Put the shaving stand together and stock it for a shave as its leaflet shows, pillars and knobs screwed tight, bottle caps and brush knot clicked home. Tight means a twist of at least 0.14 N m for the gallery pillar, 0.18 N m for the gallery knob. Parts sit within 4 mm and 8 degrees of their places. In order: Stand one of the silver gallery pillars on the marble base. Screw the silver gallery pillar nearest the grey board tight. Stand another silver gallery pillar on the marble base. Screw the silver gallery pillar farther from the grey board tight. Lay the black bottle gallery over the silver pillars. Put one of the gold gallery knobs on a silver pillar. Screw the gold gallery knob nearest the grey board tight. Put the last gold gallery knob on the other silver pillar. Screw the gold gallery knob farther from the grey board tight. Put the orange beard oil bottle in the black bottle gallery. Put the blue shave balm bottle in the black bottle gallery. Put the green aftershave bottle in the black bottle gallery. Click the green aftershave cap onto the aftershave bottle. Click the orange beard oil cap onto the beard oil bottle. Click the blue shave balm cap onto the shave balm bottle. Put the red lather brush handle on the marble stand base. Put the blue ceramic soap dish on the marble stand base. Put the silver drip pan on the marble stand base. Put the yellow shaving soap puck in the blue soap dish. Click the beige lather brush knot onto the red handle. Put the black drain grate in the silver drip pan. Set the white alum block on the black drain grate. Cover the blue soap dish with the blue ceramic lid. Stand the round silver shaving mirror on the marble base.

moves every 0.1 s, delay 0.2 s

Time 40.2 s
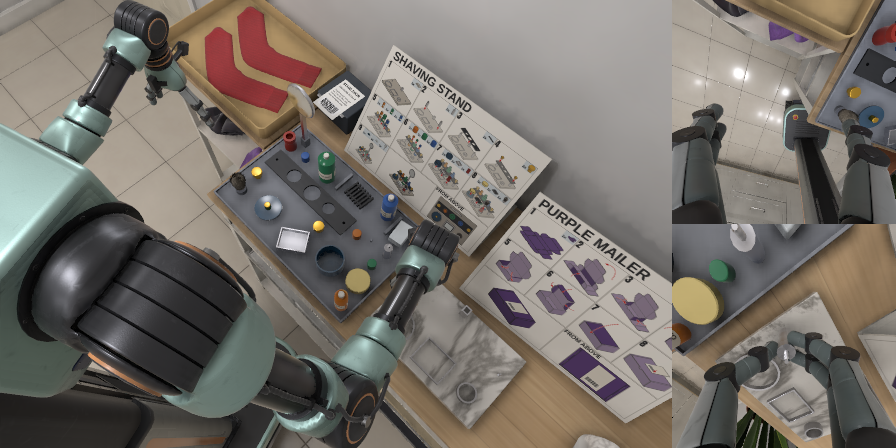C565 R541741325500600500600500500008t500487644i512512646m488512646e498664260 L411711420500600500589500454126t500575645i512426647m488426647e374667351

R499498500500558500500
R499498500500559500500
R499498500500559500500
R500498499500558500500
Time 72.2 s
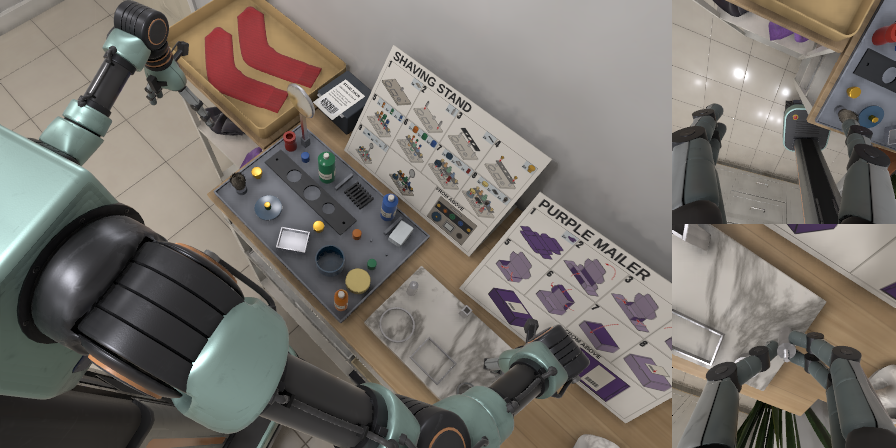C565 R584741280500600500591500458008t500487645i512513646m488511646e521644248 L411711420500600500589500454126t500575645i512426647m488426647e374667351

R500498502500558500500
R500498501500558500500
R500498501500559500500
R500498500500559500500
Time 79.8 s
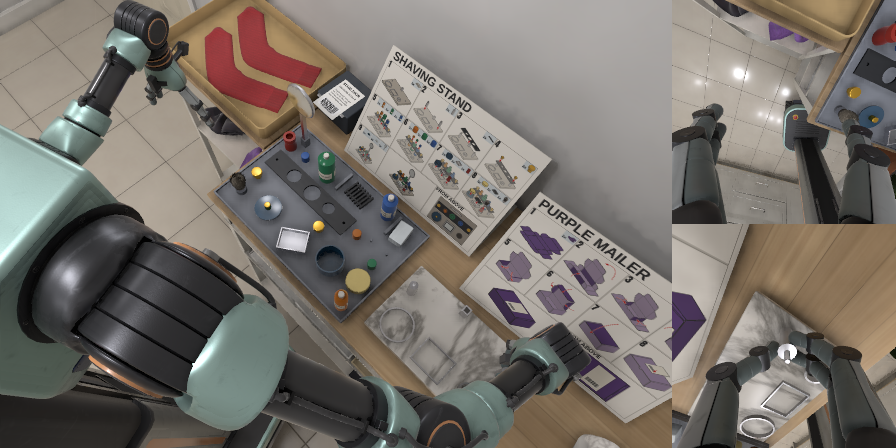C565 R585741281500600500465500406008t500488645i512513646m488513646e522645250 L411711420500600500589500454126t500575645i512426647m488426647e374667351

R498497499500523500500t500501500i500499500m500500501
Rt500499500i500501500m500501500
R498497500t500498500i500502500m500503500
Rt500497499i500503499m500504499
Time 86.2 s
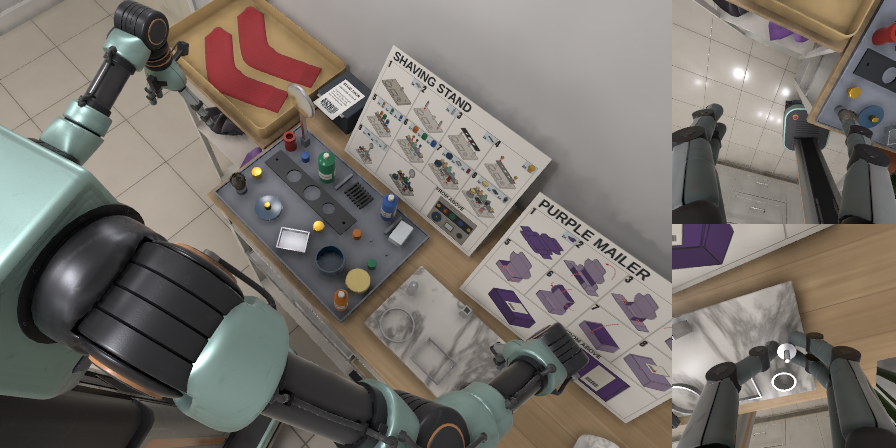C565 R585742280500600500533500406008t500487645i512513646m488512645e521645250 L411711420500600500589500454126t500575645i512426647m488426647e374667351

R500498500500557500500
R499498499500558500500
R499498499500552500500t500516492i500486494m500489495
R499497499500531500500t500504498i500497499m500497499
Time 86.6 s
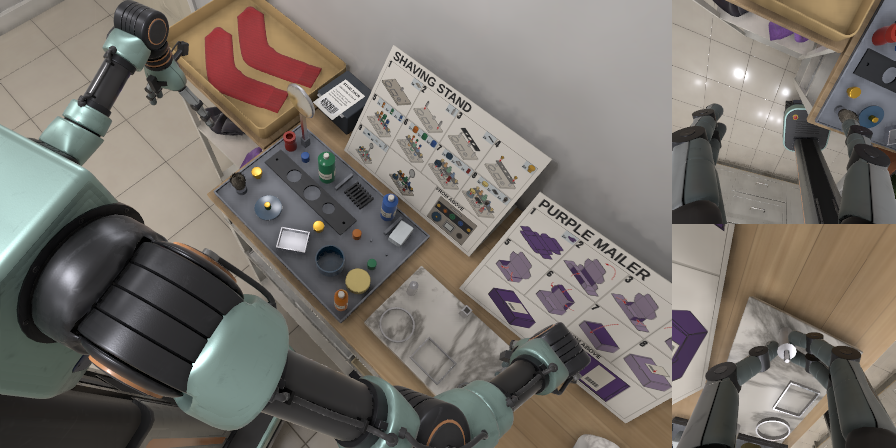C565 R585742280500600500451500413008t500487645i512513646m488512645e522645250 L411711420500600500589500454126t500575645i512426647m488426647e374667351

Rt500499500i500501500m500501500
Rt500498500i500502500m500502500
Rt500497500i500503500m500503500
Rt500495500i500505500m500505500
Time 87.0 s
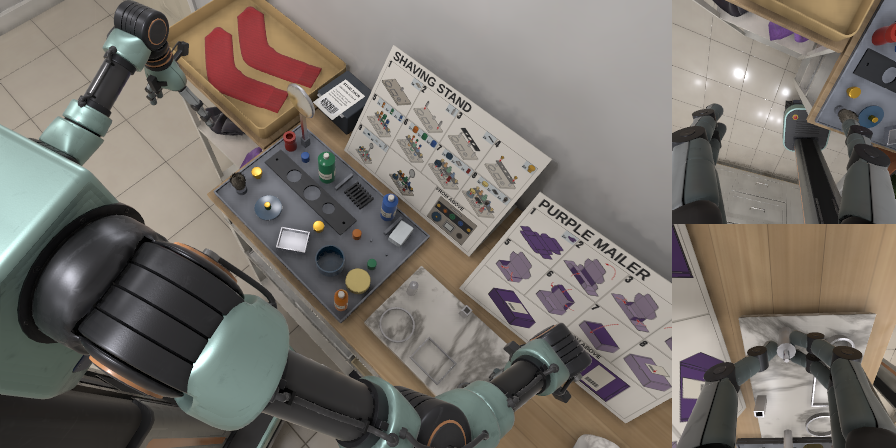C565 R585741280500600500430500429013t500485645i512515647m488514646e522645250 L411711420500600500589500454126t500575645i512426647m488426647e374667351

Rt500495500i500506499m500507500
Ri500504500m500504501
R498499500500487500500
R498499500500464499500
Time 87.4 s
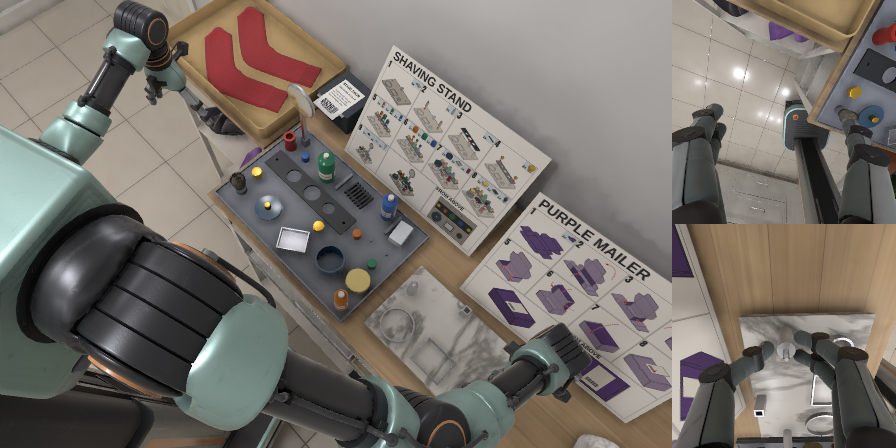C565 R585741280500600500430500429023t500479645i512520646m488520646e522644250 L411711420500600500589500454126t500575645i512426647m488426647e374667351

R497498501500446499500
R497498500500441500500i500499500
R497499499500441500500
R498499499500441500500
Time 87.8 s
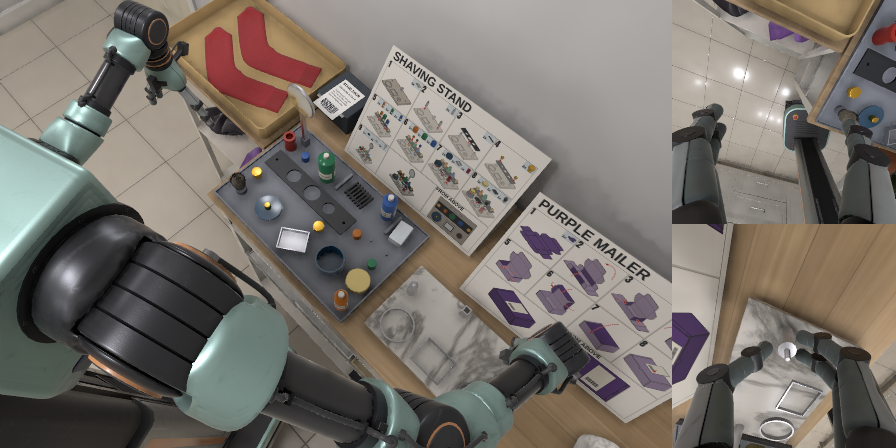C565 R585741281500600500490500401024t500479645i512521647m488520647e522644250 L411711420500600500589500454126t500575645i512426647m488426647e374667351

R498499499500440500500
R498499499500440500500
R497499498500440500500
R497499498500439500500
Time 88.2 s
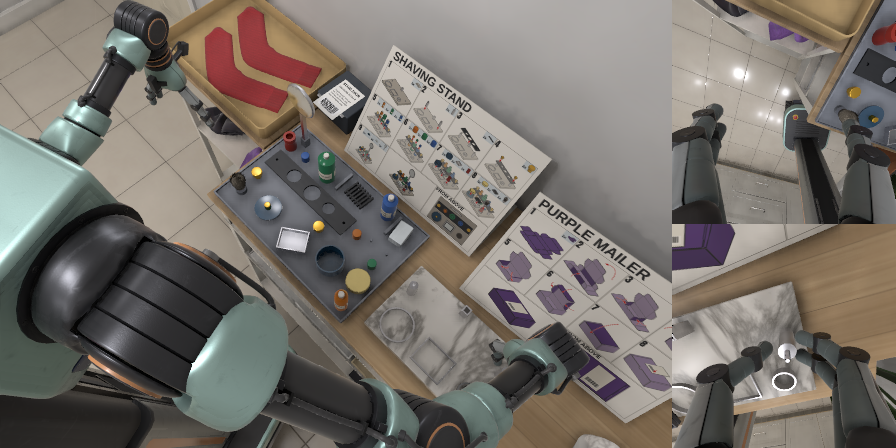C565 R584741280500600500569500427024t500479645i512520647m488520647e521645249 L411711420500600500589500454126t500575645i512426647m488426647e374667351

R498498498500441500500
R499498499500441500500
R499499499500442500500
R499499499501442500500
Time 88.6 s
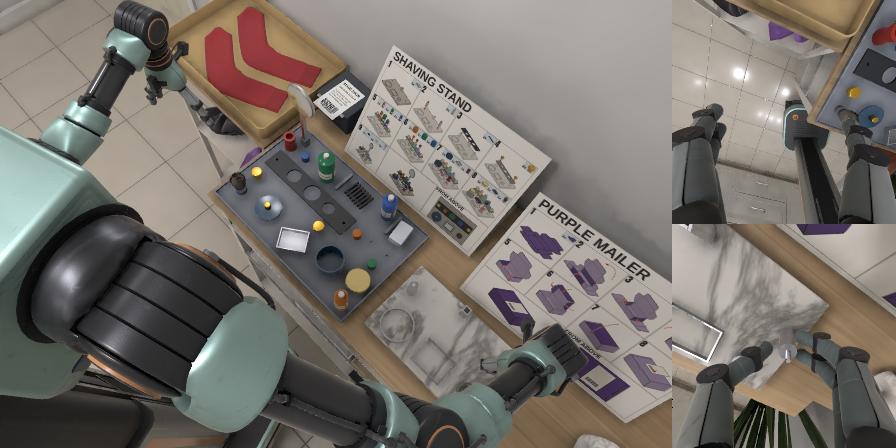C565 R584741280500600500600500505024t500479645i512520647m488520647e521644249 L411711420500600500589500454126t500575645i512426647m488426647e374667351

R499498499501443500500
R500498498500444500500
R500499498500442499500
R500499499500442499500
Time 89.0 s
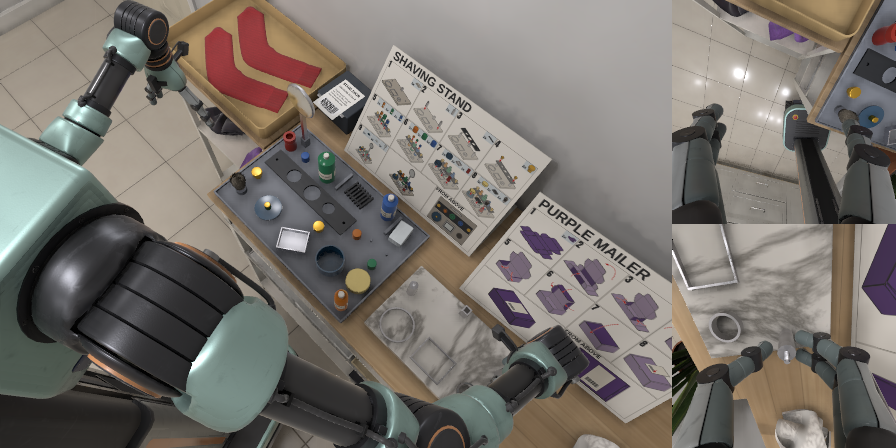C565 R584741279500600500563500578024t500479645i512520647m488520647e521644249 L411711420500600500589500454126t500575645i512426647m488426647e374667351

R500498499500442500500
R500498500500443500500
R500499500500444500500
R500499500500443499500
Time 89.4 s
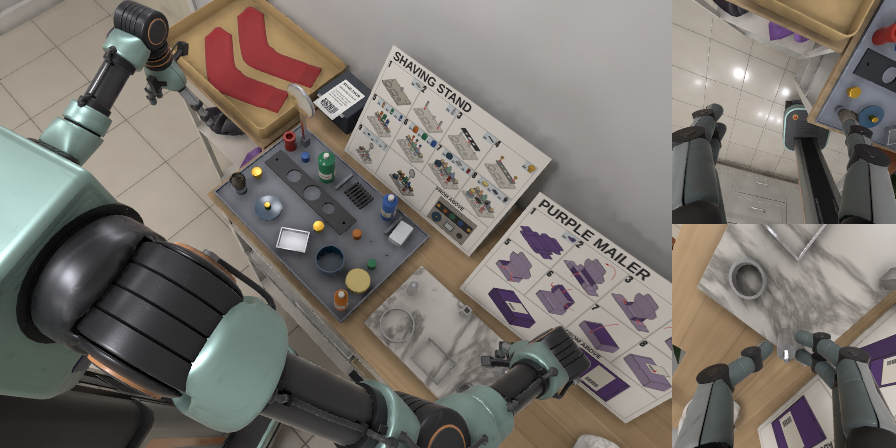C565 R585741279500600500484499599024t500479645i512520647m488520647e522644249 L411711420500600500589500454126t500575645i512426647m488426647e374667351

R500498500500441499500t500503500i500496500m500496500
R499498500500442500500t500505500i500495500m500494500
R499498501500444500500i500495500
R499499501500462500500t500505500i500495500m500494500
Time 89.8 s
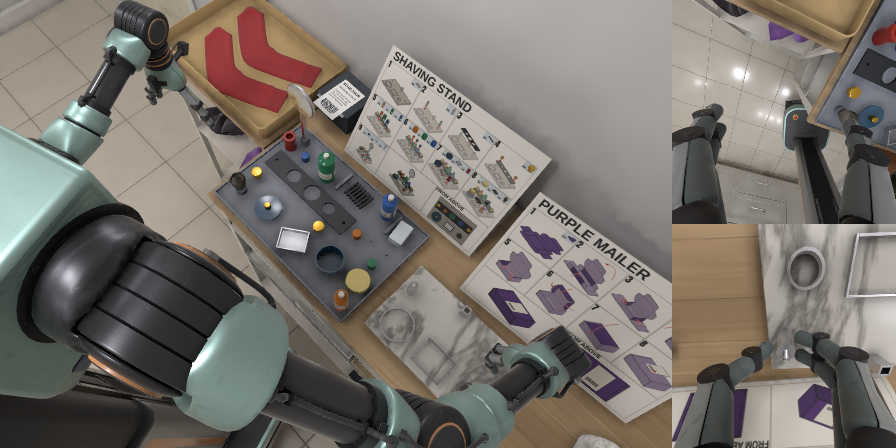C565 R585741279500600500416500555019t500481645i512518647m488517647e522644250 L411711420500600500589500454126t500575645i512426647m488426647e374667351

R499499500500483499500t500505500i500495500m500494500
Rt500499500i500497500m500494500
R499498499500499500500t500507497i500494497m500494497
R499499499t500517492i500487494m500488494
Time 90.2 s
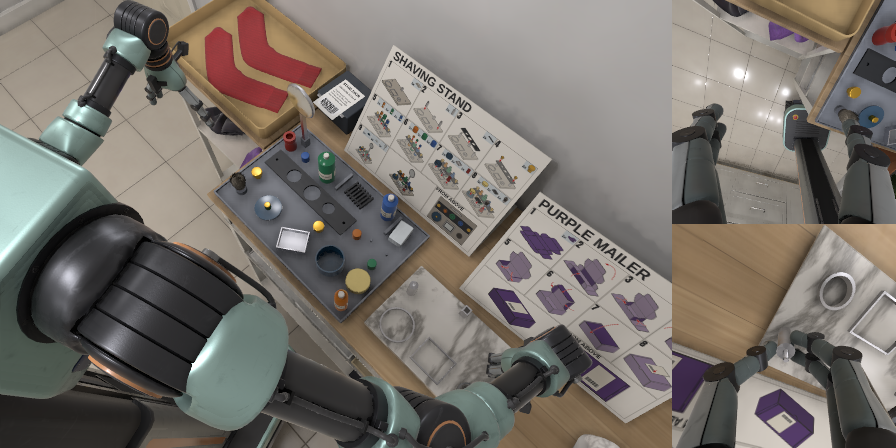C565 R585741280500600500403500523012t500484646i512514647m488513648e522644250 L411711420500600500589500454126t500575645i512426647m488426647e374667351

Rt500519491i500486494m500487493
Rt500519492m500486494
Rt500518492
R498498499500509500500i500486494
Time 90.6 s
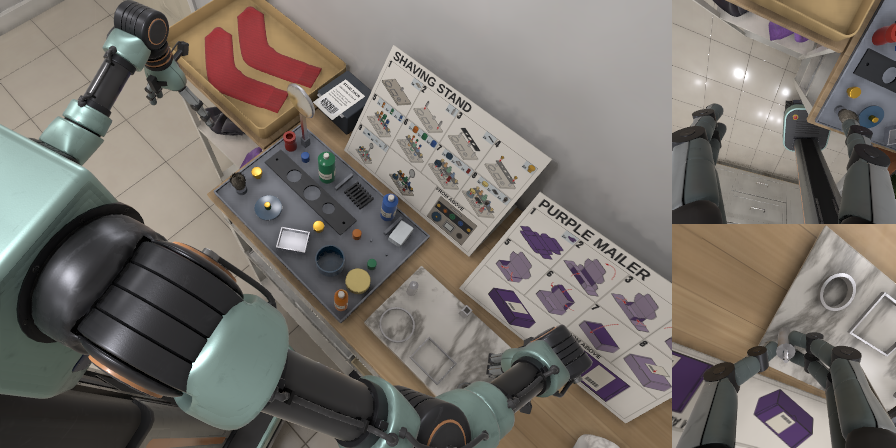C565 R585742280500600500403500523009t500486645i512513646m488511646e522644250 L411711420500600500589500454126t500575645i512426647m488426647e374667351

R498498499500530500500m500486494
R498498499500548500500
R498498499500555500500t500520490i500484493m500484493
R497498499500556500500t500522489i500482492m500482492
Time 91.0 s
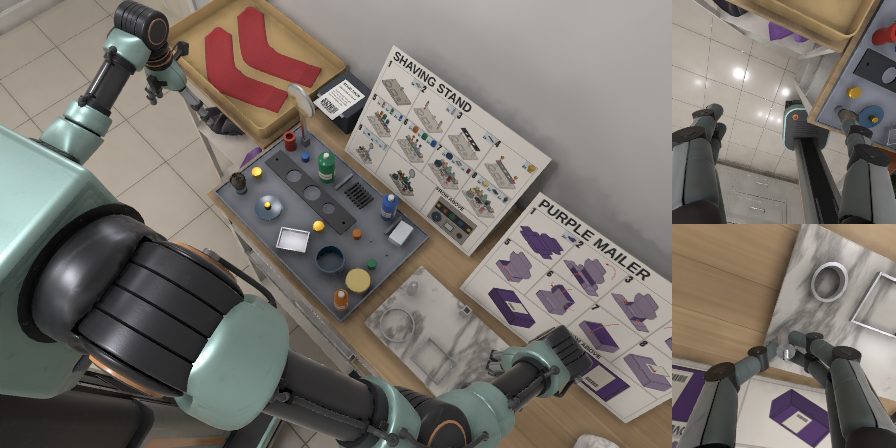C565 R585742280500600500418500558009t500486645i512513646m488512646e522644250 L411711420500600500589500454126t500575645i512426647m488426647e374667351

R497498499500556500500t500524487i500480491m500481491
R497498499500557500500
R496498499500557500500i500481491
R496498500500557500500
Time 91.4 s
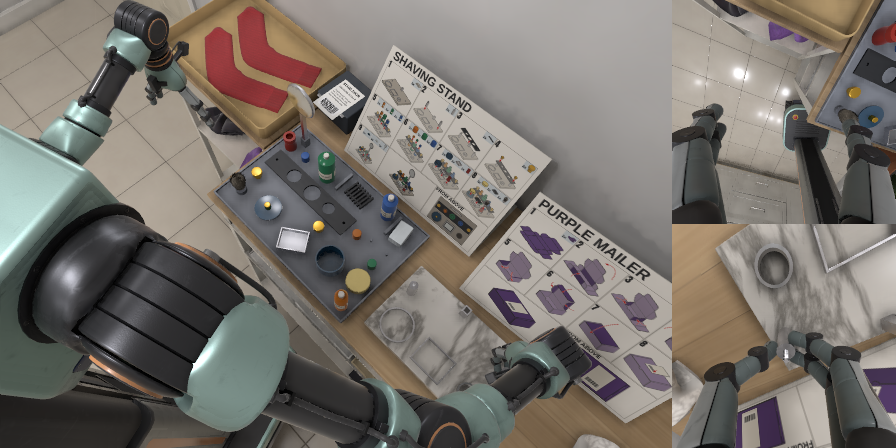C565 R585742279500600500485500599008t500486645i512512646m488511646e522644249 L411711420500600500589500454126t500575645i512426647m488426647e374667351

R496498500500557500500
R496498501500556500500
R497498501500557500500
R497498501500557500500
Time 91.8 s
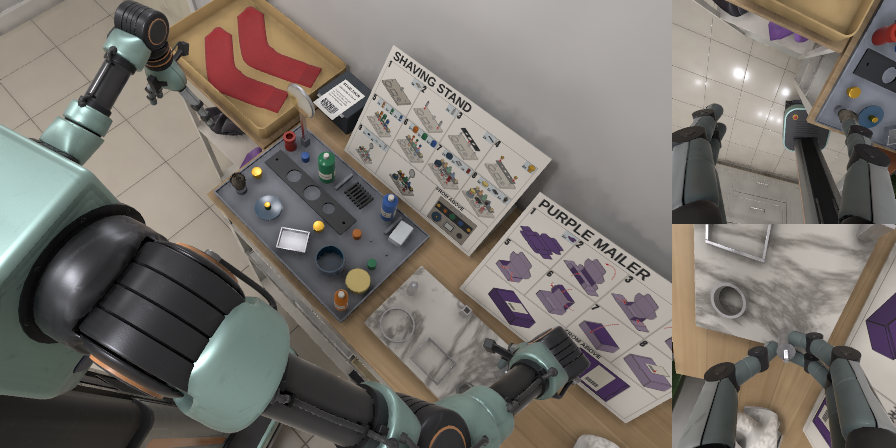C565 R585742279500600500562500578008t500486645i512512646m488511646e521644248 L411711420500600500589500454126t500575645i512426647m488426647e374667351

R497498501500557500500
R497498502500556500500
R498498502500557500500
R498498502501557500500
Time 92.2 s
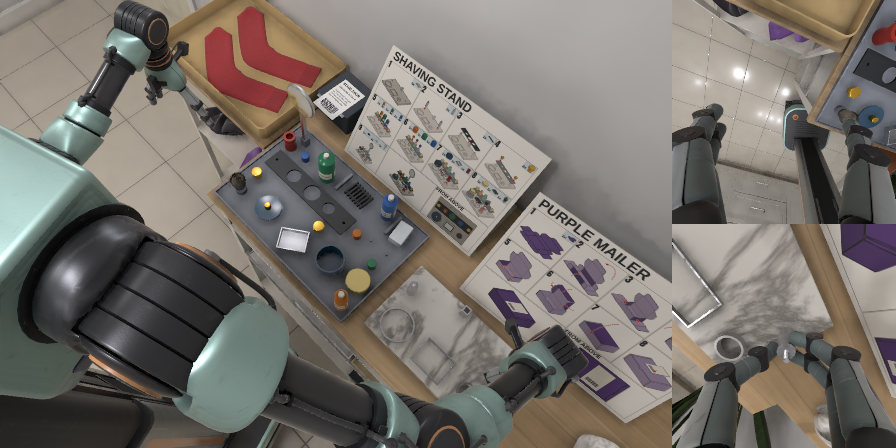C565 R584742280500600500600500507008t500487645i512513646m488511646e521644249 L411711420500600500589500454126t500575645i512426647m488426647e374667351

R498498502501557500500
R499498502500556500500
R499498502500557500500
R499498501501557500500
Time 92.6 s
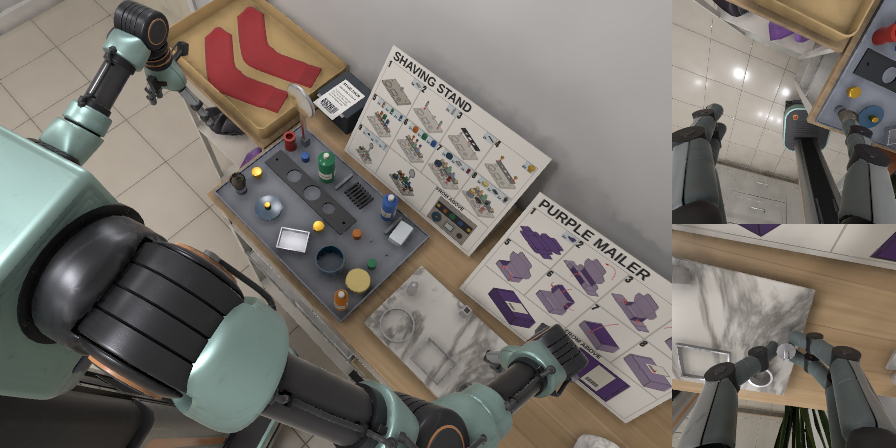C565 R584742280500600500573500432008t500487645i512512646m488511646e521645249 L411711420500600500589500454126t500575645i512426647m488426647e374667351

R500498501501556500500
R499498500500549500500m500479490
R498498500500527500500
Ri500485493m500477489
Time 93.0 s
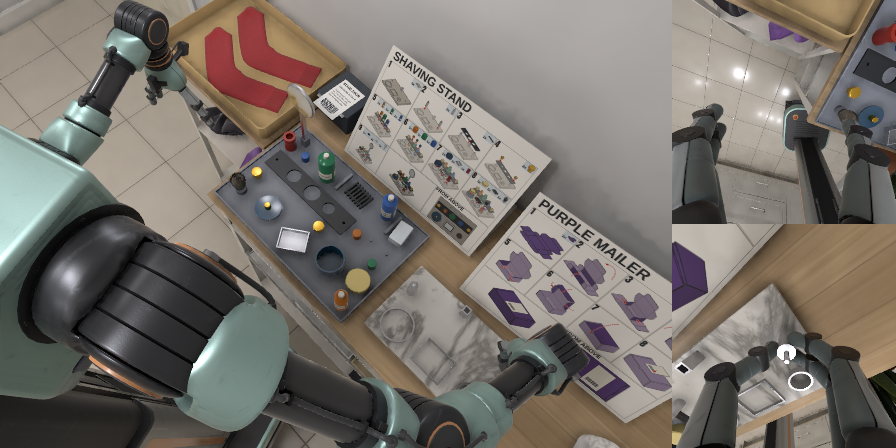C565 R585742280500600500505500400008t500487644i512510646m488514647e521645250 L411711420500600500589500454126t500575645i512426647m488426647e374667351

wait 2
Rt500514493i500491496m500485494
Rt500503499i500499499m500497499
Rt500499500i500501500m500501500
Rt500498500i500503500m500502500
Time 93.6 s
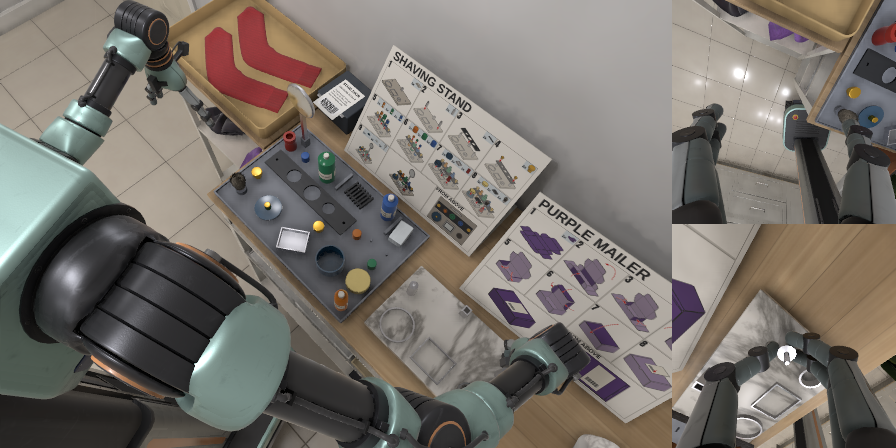C565 R585742280500600500497500400010t500486645i512511646m488516647e522645250 L411711420500600500589500454126t500575645i512426647m488426647e374667351

Rt500497500i500503500m500503500
Rt500495500i500507500m500505500
Rt500494500i500508500m500504499
Rt500496500i500508500m500502499
R499498499500500500500t500498501
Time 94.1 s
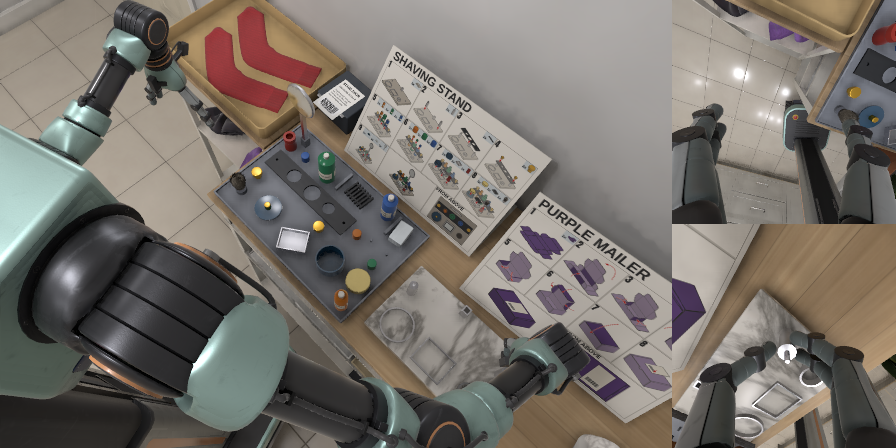C565 R585742281500600500497500400021t500481645i512517646m488520647e521645250 L411711420500600500589500454126t500575645i512426647m488426647e374667351

Ri500501500
R500493500
R499480500
R498469499
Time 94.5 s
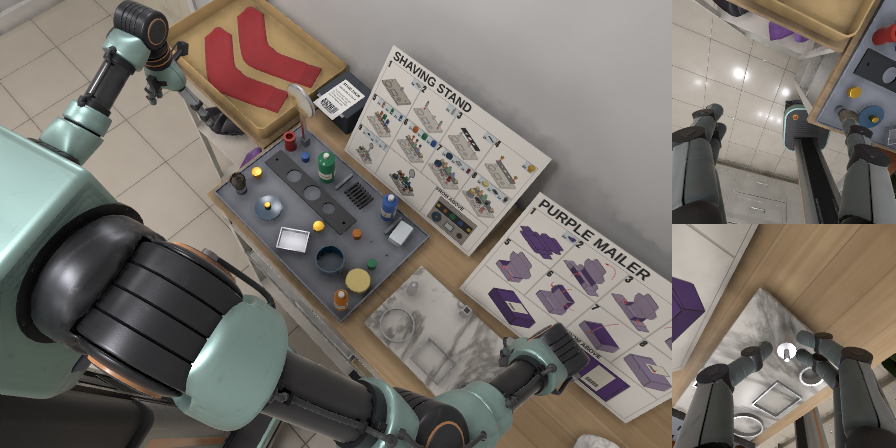C565 R585741281500600500497500400025t500479646i512521646m488520646e522644249 L411711420500600500589500454126t500575645i512426647m488426647e374667351

R497468500500498500500
R492475506500492500500t500493500i500507501m500507501
R483480518500483500500t500489500i500511501m500511501
R475486527500474500500t500490500m500510500
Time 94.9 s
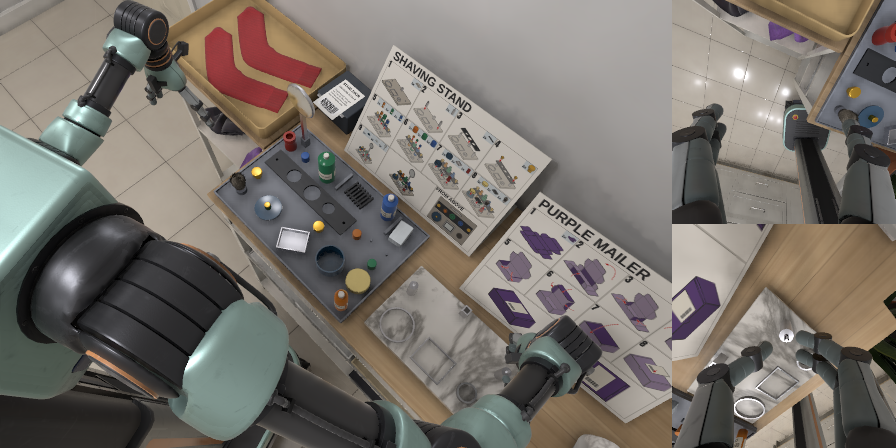C565 R584729281500600500501500400027t500478646i512522646m488522646e524636240 L411711420500600500589500454126t500575645i512426647m488426647e374667351

R471490532500466500500i500506500
R470494533500460500500
R471496532501458500500
R471497531501456500500
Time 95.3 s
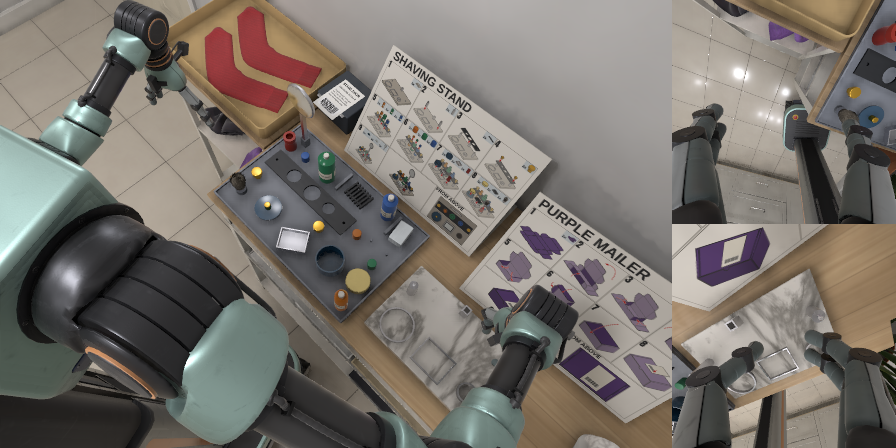C565 R573725294501600500546499411046t500468646i512531647m488531647e522637239 L411711420500600500589500454126t500575645i512426647m488426647e374667351

R473498529501456499500
R475498528501455499500
R475499528501454500500
R475499527500454500500
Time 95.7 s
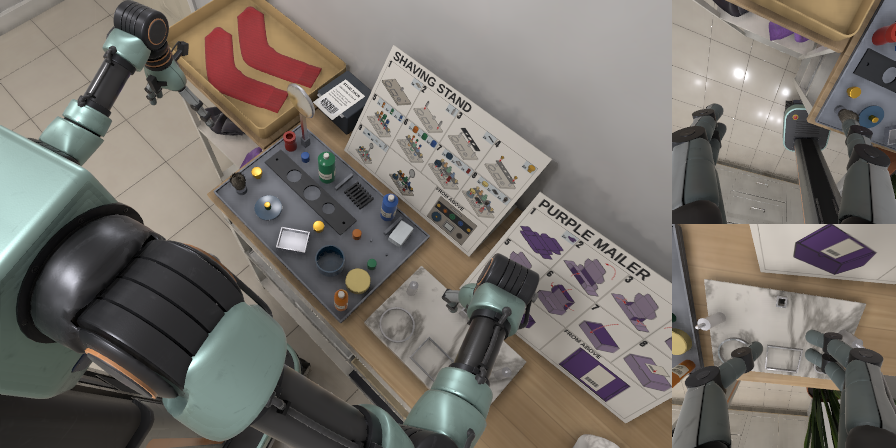C565 R562725307501600502591499458047t500468646i512532647m488531647e518645242 L411711420500600500589500454126t500575645i512426647m488426647e374667351

R475499527501453500500
R476500525501454500500
R476500526501452500500
R476500526501452500500
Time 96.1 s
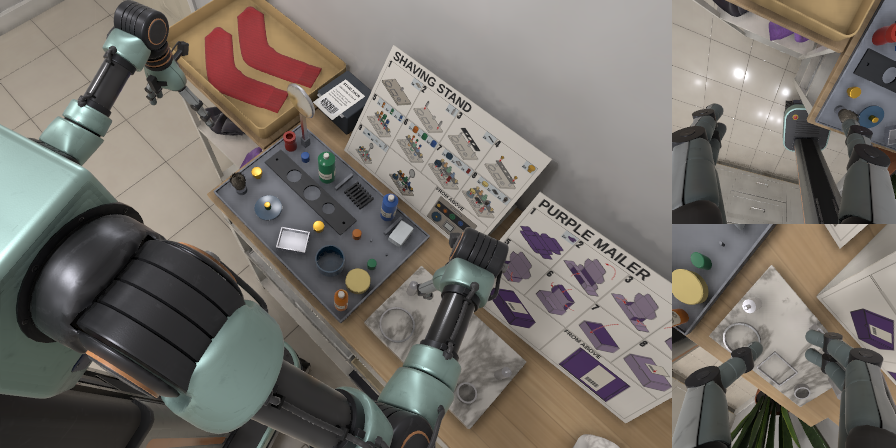C565 R552725318500600503597500523047t500468646i512532647m488531647e511653249 L411711420500600500589500454126t500575645i512426647m488426647e374667351

R477500525501453500500
R477500525501454500500
R476500527501453500500
R476501526500454500500
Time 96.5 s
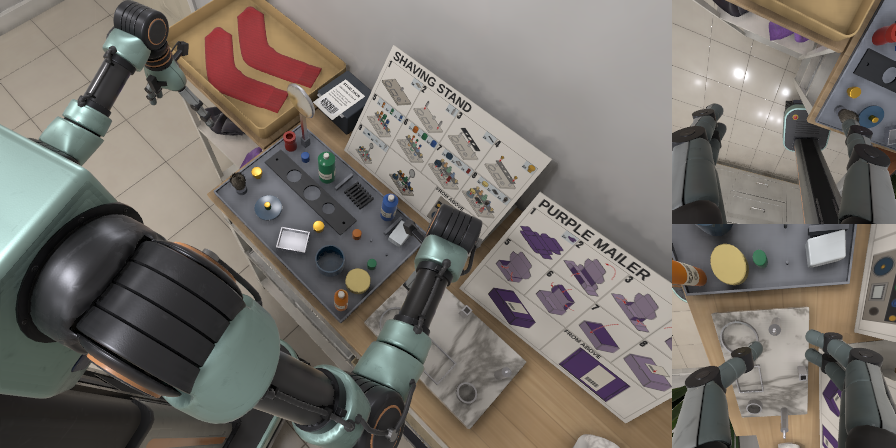C565 R542726329497600503559499580047t500468646i512532647m488531647e504660258 L411711420500600500589500454126t500575645i512426647m488426647e374667351

R475501527500453500500
R475501527500453500500
R474501528500454501500
R474501529500455501500
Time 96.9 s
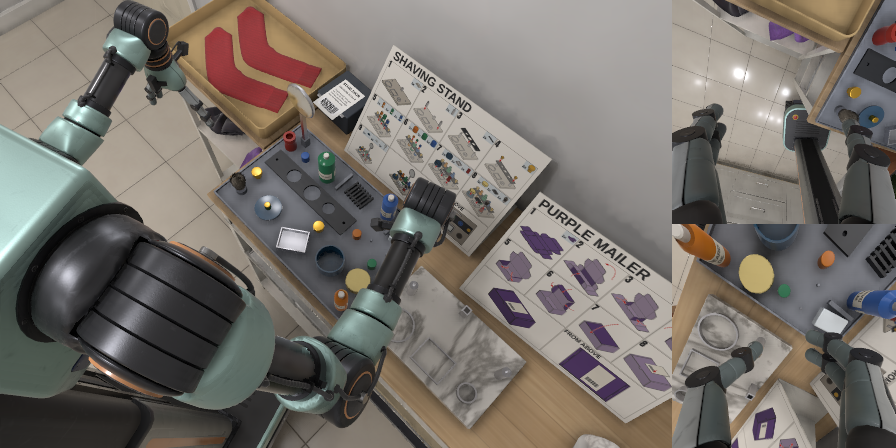C565 R532726341495600501496499600047t500468646i512532647m488531647e495666271 L411711420500600500589500454126t500575645i512426647m488426647e374667351

R473501530500457500500
R471502533500458500500
R470502534500460500500
R470502533500464501500
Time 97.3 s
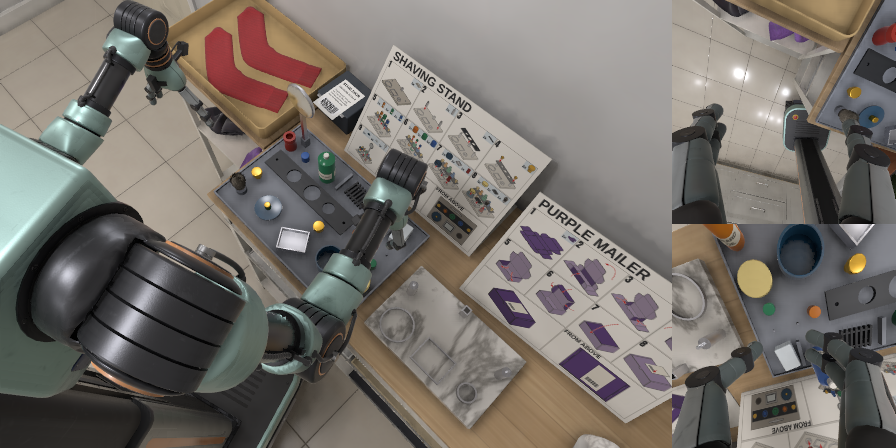C565 R521728354495600498438499578047t500468646i512532647m488531647e485668286 L411711420500600500589500454126t500575645i512426647m488426647e374667351

R474502528500472500500
R482501520500482500500
R491500509500492500500
hold
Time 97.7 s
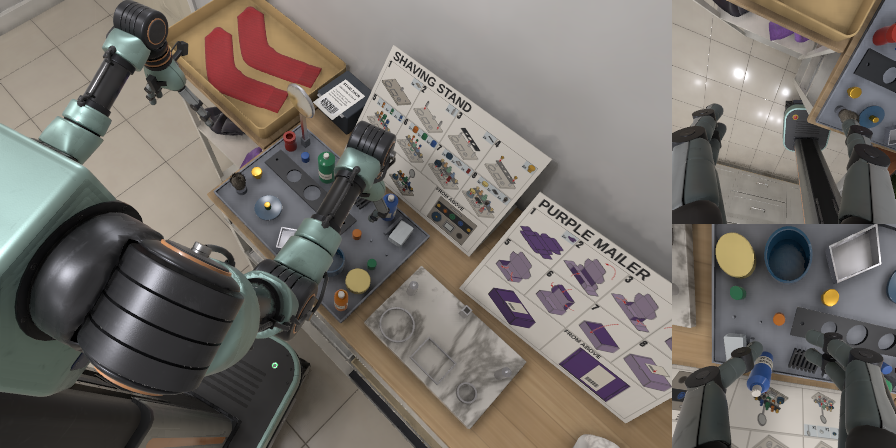C565 R511729366496600495411498547047t500468646i512532647m488531647e477667298 L411711420500600500589500454126t500575645i512426647m488426647e374667350

R500499498
hold
hold
hold
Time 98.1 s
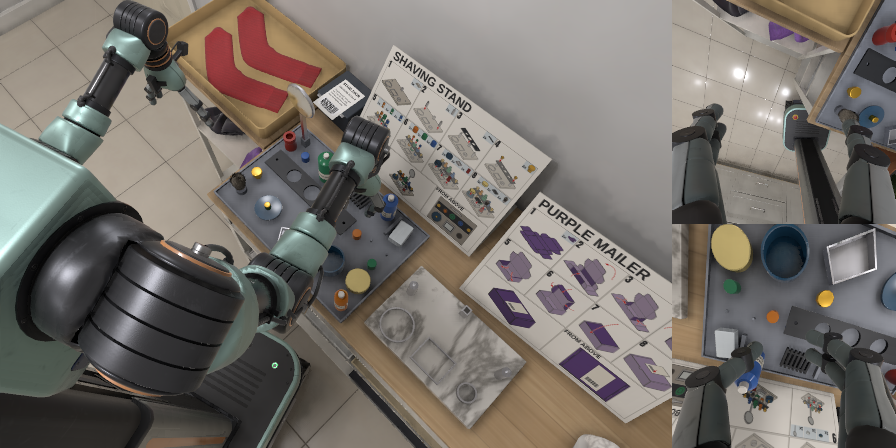C565 R510729367496600495411498545047t500468646i512532647m488531647e476666298 L411711420500600500589500454126t500575645i512426647m488426647e374667350

R501500499
hold
hold
hold
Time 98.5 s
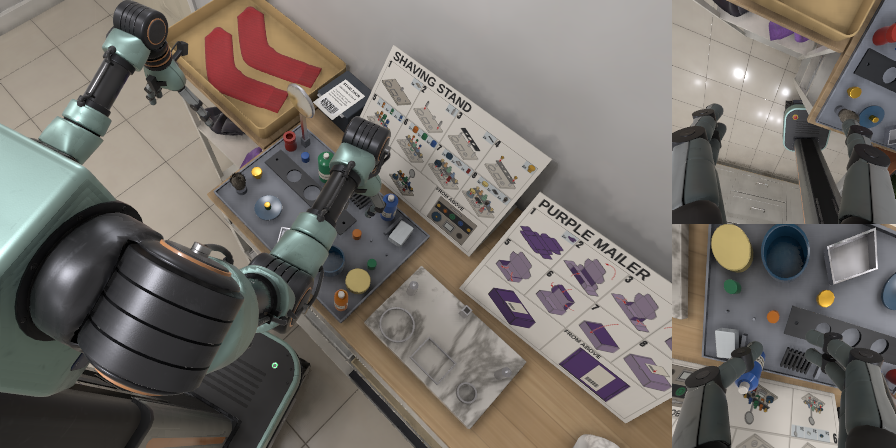C565 R510729367496600495411498545047t500468646i512532647m488531647e476666298 L411711420500600500589500454126t500575645i512426647m488426647e374667350

B501503503
B503514514
B506529529
B508542542
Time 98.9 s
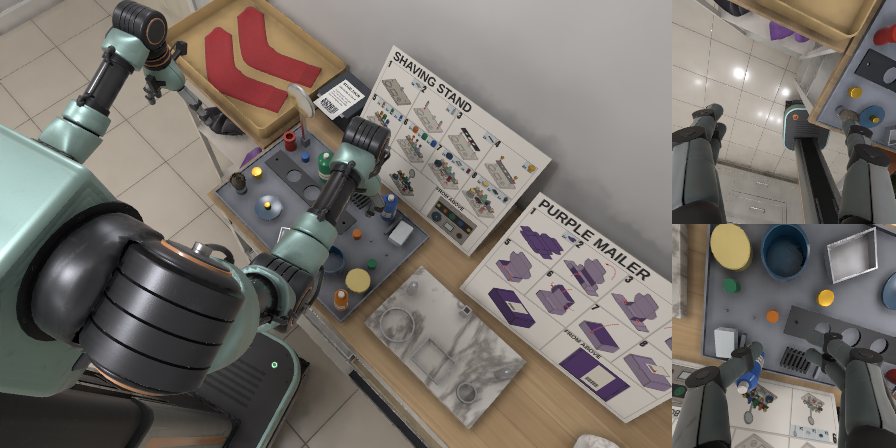C565 R509729369495600495410498544047t500468646i512532647m488531647e475666301 L408710420499600500589501455126t500575645i512426647m488426647e372667351

B509545545
B508542541
B506527526
hold
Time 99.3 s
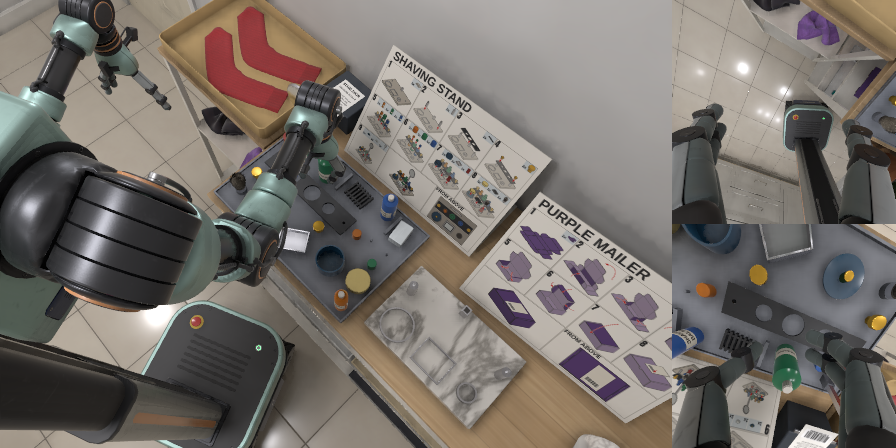C565 R481729394497600494405499532047t500468646i512532647m488531647e458666320 L375712433500600500594499466126t500575645i512426647m488426647e349667358

hold
hold
hold
hold
